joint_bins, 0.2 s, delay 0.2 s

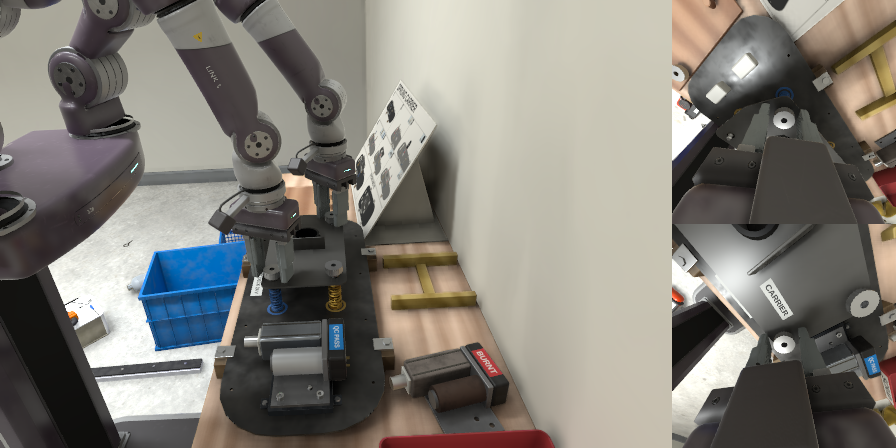R joints -17 27 32 100 1 21 -52, 401 -83 81, 0 1 -100, 93 -37 -1, 41. L joints -12 40 28 77 0 36 53, 500 97 81, 0 0 -100, 66 -75 0, 41. Torso joints 763. Base. Camera 512 -696 497, -1 88 -48, 100 -2 -5

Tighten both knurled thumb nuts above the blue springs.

128 128 129 127 127 128 45 110 128 128 128 128 128 128 212 110 128 128 128 128
